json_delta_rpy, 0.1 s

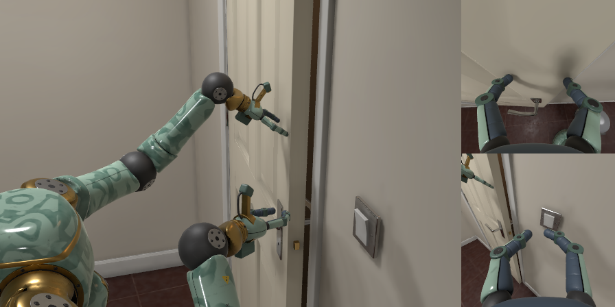R 393 -28 1297, 81 58 -14, 59 -80 13, 13, tips 0 -12 97, 0 12 97. L 534 360 1283, 81 -1 -58, -7 -99 -8, 59, tips 0 35 96, 0 -34 97. Camera 128 -779 1752, 23 89 -40, 97 -26 -2

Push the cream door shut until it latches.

{"right": {"position": {"x": 11.5, "y": 8.3, "z": -9.2}, "rotation": {"roll": -0.1, "pitch": -0.5, "yaw": -3.5}}, "left": {"position": {"x": 8.7, "y": -0.2, "z": -0.4}, "rotation": {"roll": -0.3, "pitch": -0.3, "yaw": 0.9}, "grip": 0.71}}
